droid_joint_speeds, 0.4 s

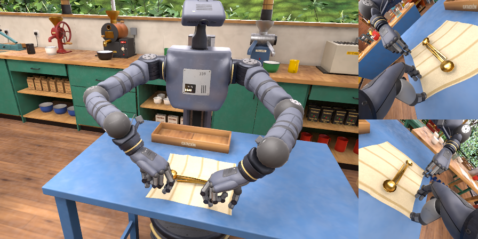R joints 77 27 -73 69 101 -68 -46, 617 -70 42, 0 0 -100, 14 99 0, 42, tips 15 18 125, 24 75 125, 7 75 126, -10 40 66, -21 39 59. L joints 78 23 -71 49 108 -82 -74, 641 124 30, 0 -1 -100, 11 99 0, 41, tips 15 -19 125, 24 -75 125, 6 -75 126, -10 -40 66, -21 -39 60. Torso joints 634. Base. Camera 1195 75 533, -90 -12 -42, -15 99 2

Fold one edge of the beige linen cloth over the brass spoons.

[-0.04, -0.03, 0.01, -0.06, 0.01, -0.01, -0.10, 0.56, 0.000, 0.000, 0.000, 0.000, 0.000, 0.000, 0.000, 0.000, 0.000, 0.000, 0.000, 0.000, 0.000, 0.000, 0.000, 0.00, -0.01, 0.00, -0.02, 0.00, -0.01, -0.01, 0.57, 0.000, 0.000, 0.000, 0.000, 0.000, 0.000, 0.000, 0.000, 0.000, 0.000, 0.000, 0.000, 0.000, 0.000, 0.000, 0.000, 0.000, 0.000, 0.000]
